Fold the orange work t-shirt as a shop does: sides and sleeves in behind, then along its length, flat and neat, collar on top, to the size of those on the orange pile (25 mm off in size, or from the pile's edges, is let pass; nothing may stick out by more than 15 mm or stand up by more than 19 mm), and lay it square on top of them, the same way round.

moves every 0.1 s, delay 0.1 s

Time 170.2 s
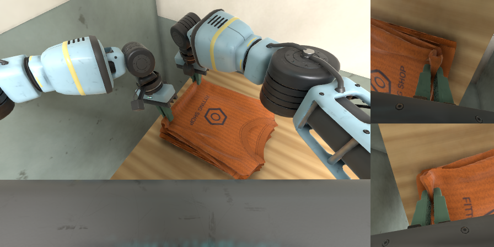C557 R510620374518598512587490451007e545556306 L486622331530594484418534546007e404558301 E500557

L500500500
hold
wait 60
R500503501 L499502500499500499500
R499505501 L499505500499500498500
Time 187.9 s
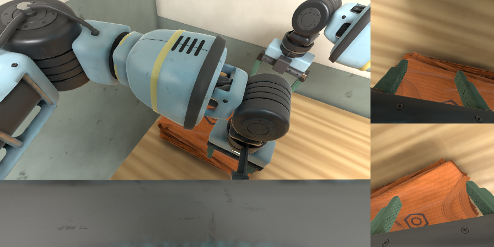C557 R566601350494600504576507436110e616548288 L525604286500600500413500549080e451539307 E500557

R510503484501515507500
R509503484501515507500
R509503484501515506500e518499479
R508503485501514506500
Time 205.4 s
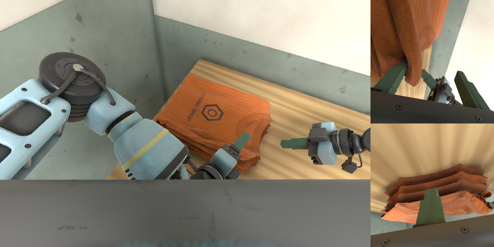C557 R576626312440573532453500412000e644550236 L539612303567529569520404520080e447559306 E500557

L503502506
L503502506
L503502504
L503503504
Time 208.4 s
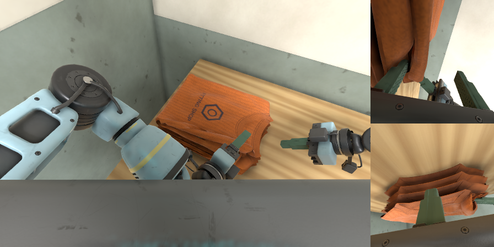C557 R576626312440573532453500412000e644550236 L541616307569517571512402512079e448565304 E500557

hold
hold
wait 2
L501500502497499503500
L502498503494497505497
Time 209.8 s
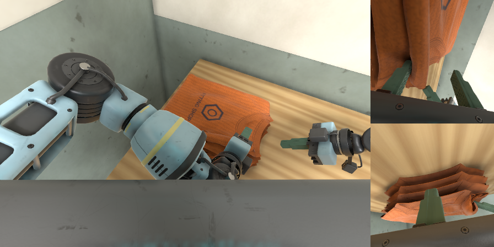C557 R576626312440573532453500412000e644550235 L543617310550550571529413541067e452559305 E500557

L500504502490493506500
L499505501491494505497
L500504501494496504500
L500503501496497503497
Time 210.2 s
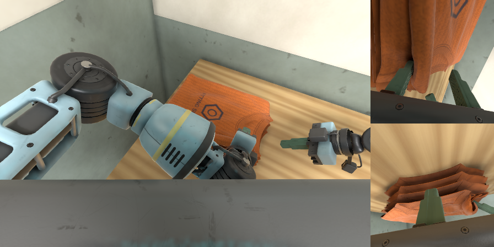C557 R576626312440573532453500412000e644550236 L543619311538563567531422555061e455558305 E500557

L499503500497498502500
L499503499498498501497
L499503499498498501500
L499503499498499500497
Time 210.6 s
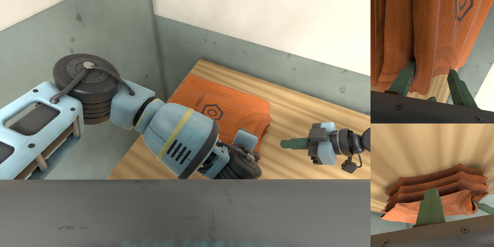C557 R576626312440573532453500412000e644550236 L542621311534567566531426559055e456559304 E500557

L499503498499500500500
L499503498500500500497
L499503498
L499503498500500500497
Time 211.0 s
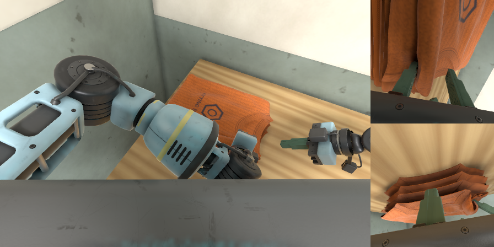C557 R576626312440573532453500412000e644550236 L542622310534568565531427560048e456560304 E500557

L498503498
L498502498500500500497
L499502498
L499502498500500501497
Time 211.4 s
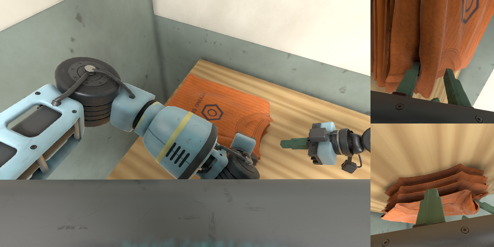C557 R576626312440573532453500412000e644550236 L541622309534568565531426560042e456560304 E500557

hold
L500501499500500500497
hold
L500500500500500500497
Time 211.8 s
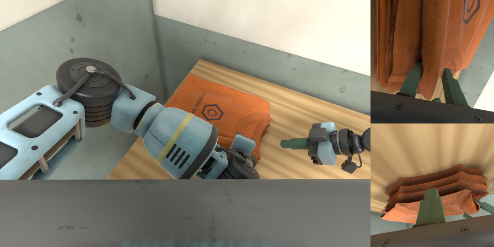C557 R576626312440573532453500412000e644550236 L541623308533568565531427560035e456561304 E500557

hold
L500500501500500500497
hold
L500500500500500500497
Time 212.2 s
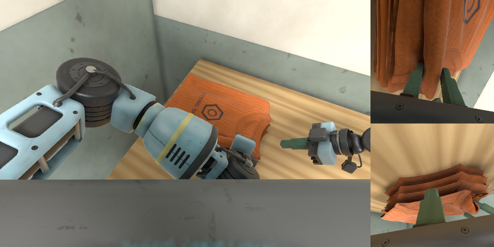C557 R576626312440573532453500412000e644550236 L541623308533568565531427560029e456561304 E500557

hold
L501500500500500500497
hold
L500500500500500500497
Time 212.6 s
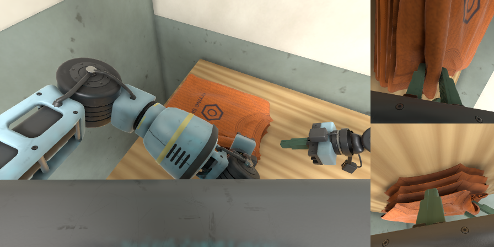C557 R576626312440573532453500412000e644550236 L541623308533568565531427560023e456561304 E500557

hold
L500500500500500500497
hold
L500500500500500500497
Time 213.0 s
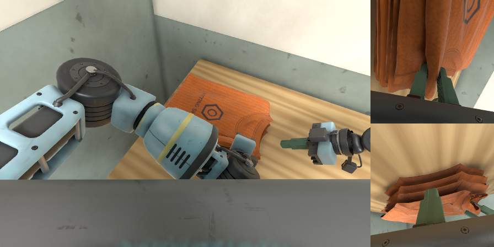C557 R576626312440573532453500412000e644550236 L541623308533568565531427560017e456561304 E500557

hold
L500500501500500500497
hold
L500500500
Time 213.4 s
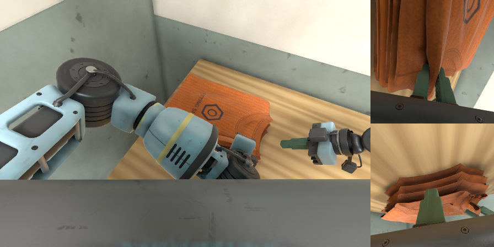C557 R576626312440573532453500412000e644550236 L541623309533568565531427560012e456561304 E500557

hold
L500500500500500500497
hold
L500500500500500500497
hold
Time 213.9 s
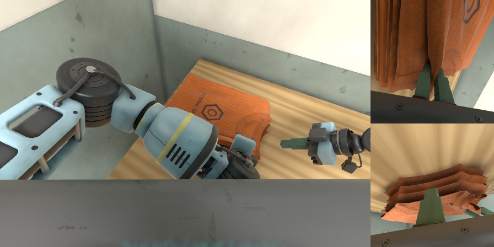C557 R576626312440573532453500412000e644550236 L541623309533568565531427560008e456561304 E500557

L500500500500500500504
hold
hold
L500501500500500500497
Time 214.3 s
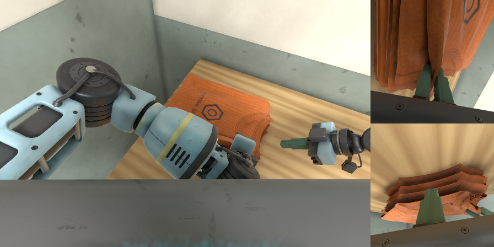C557 R576626312440573532453500412000e644550236 L541623308533568565531427560008e456561304 E500557

hold
L500500500500500500504
hold
hold
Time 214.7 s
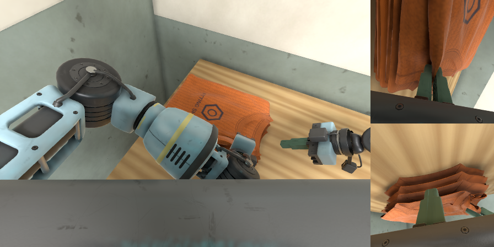C557 R576626312440573532453500412000e644550236 L541623309533568565531427560007e456561304 E500557

hold
L500498500500500499500
L500496499501500499500
L499494498502500499500
L499494498503501499500
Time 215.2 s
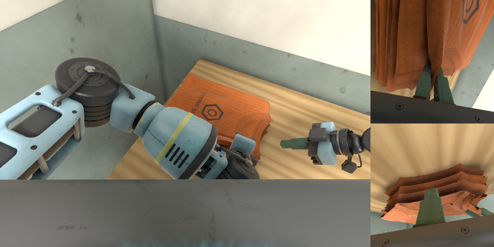C557 R576626312440573532453500412000e644550236 L541622308534567566531426560007e456560304 E500557

L499494498504501498500
L499495496505501497500e502497501
L498496495506501497500
L497496494507501497500
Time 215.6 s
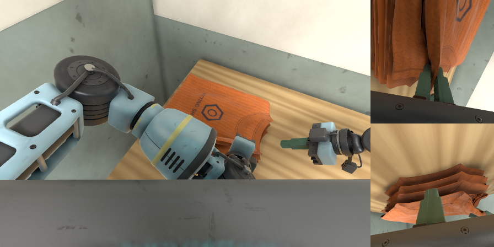C557 R576626312440573532453500412000e644550235 L541619307537562569529422555007e456559304 E500557

L497497494507501496500
L498499494507501495500
L498499495506501496500
L498499496505501498500
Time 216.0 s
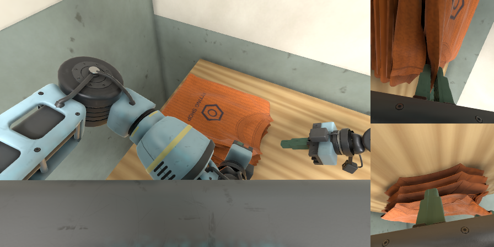C557 R576626312440573532453500412000e644550235 L539618304541552575525415546007e456560304 E500557

L499500498
hold
hold
hold
hold
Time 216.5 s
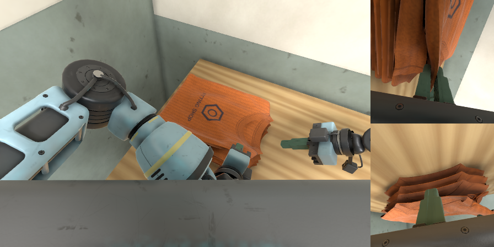C557 R576626312440573532453500412000e644550235 L539618303543548576524412542007e457561303 E500557

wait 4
Re499503498
hold
Re500505496
hold
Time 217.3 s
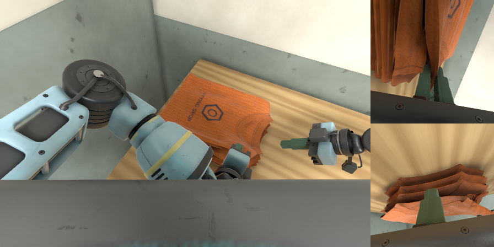C557 R576626312440573532453500412000e644551235 L539618303543548576524412542007e457561303 E500557

hold
hold
Re500504497
hold
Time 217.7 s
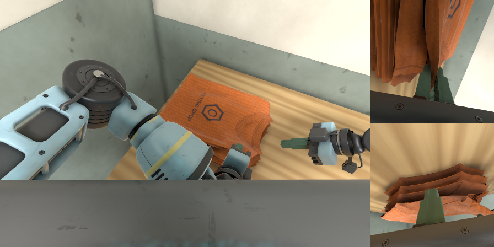C557 R576626312440573532453500412000e644552234 L539618303543548576524412542007e457561303 E500557

Re499506498
hold
Re499506498
hold
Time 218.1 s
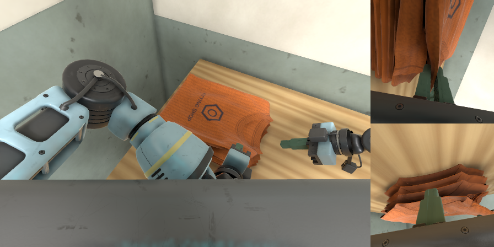C557 R576626312440573532453500412000e644554233 L539618304543548576524412542007e457561303 E500557

Re499507497
Re499509495
Re499509495
Re498511495
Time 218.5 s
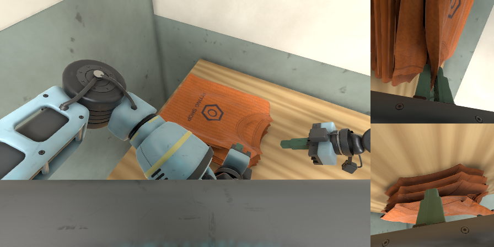C557 R576626312440573532453500412000e644557231 L539618303543548576524412542007e457561303 E500557

R499500500e498514493
Re497516492
R499500500e496519491
R499499500501500501540e496516492
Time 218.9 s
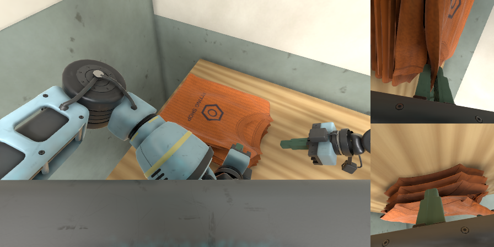C557 R576626312440573532453500412000e643563229 L539618303543548576524412542007e457561303 E500557

R498501498501500502540e498508494 L500500500
R496500496502500503540e500500494 L500497501
R493500493502500504530e500500493 L500497501
R492501491502500506500e499502491 L500497501499500500500
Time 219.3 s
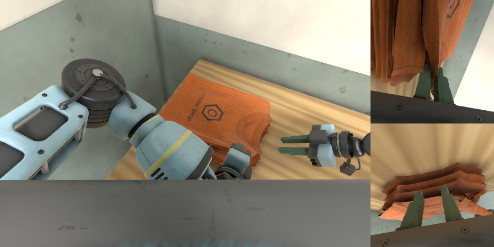C557 R575626310437570534453500412037e642567225 L539617304543548576524412542007e457561303 E500557

R491501491504500507500 L500496501
R491501491504500507500 L500495501499500500500
R491501490503500507500 L500496501499500501500
R491500491504500506500 L500495501499500501500
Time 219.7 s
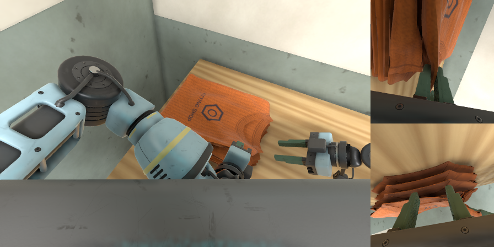C557 R571627307431562537453500412045e641569221 L539616304543549576524413543007e456560304 E500557

R491501491504500506500 L500495501
R491501491503500507500 L500494502499500500500
R491501490503500507500 L500495501
R491501491504500507500 L500496501499500501500
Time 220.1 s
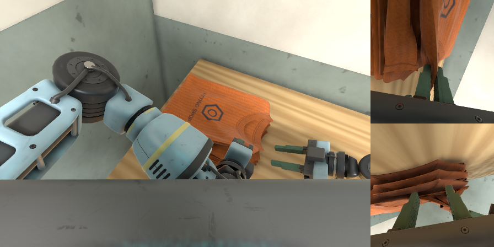C557 R567627303425552540453500412045e638576213 L539613305542551575525414544007e455558304 E500557

R492500492504501506500 L500496501
R494500493503501505500 L500497501
R495500495502500504500 L500498500
R497501497 L500498500
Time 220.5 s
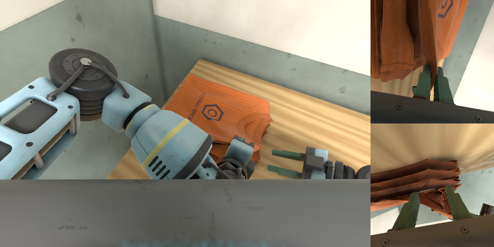C557 R564628299421544543452500412045e633582206 L539612305542552575526414545007e455557305 E500557

hold
R499500499
hold
R500500500
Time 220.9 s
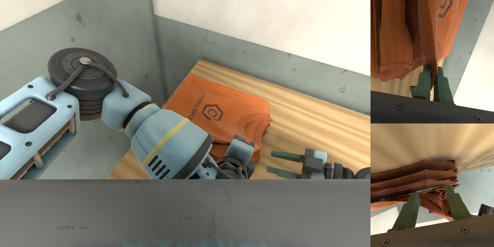C557 R563628298421543543452500412045e632584204 L539612305542552574526414545007e455557305 E500557

R499499501500500500460
R497498503500500500460
R495497505500500500461
R494497506
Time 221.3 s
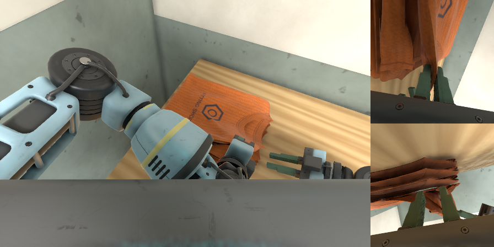C557 R562627299421543543452500412018e632584205 L539612305542552575526414545007e455557305 E500557

R493497506
R491497506e504499511
R489497507e504499513
R487497508e502501514
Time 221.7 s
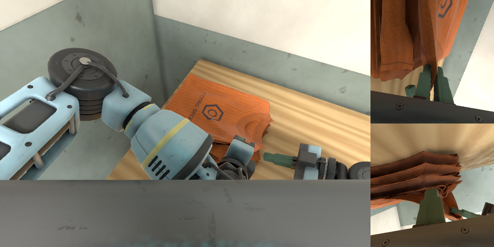C557 R559626302421543543452500412000e633583209 L539611305542552574526415545007e455556305 E500557

R486496508e500503514
R484498509e500505516 L500501500499500500500
R483498509e499506516
R484498508e497507514
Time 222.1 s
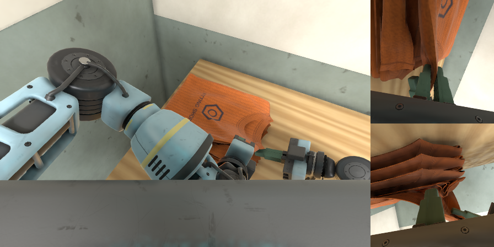C557 R552624306421543543452500412000e634584215 L539611305542552574526415546007e455556305 E500557

R486499507e496507511
R488500505e496507509
R491500502e497505505
R494501498e498503502
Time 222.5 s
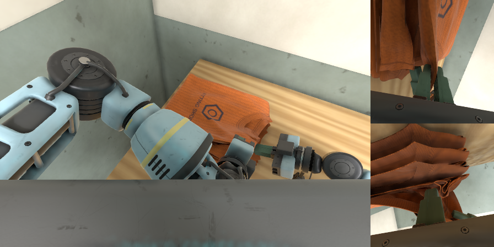C557 R546624308421543543452500412000e632588221 L539612305542552574526415546007e455557305 E500557

R496501497e499501500
R498503498
R499503499
R500504499
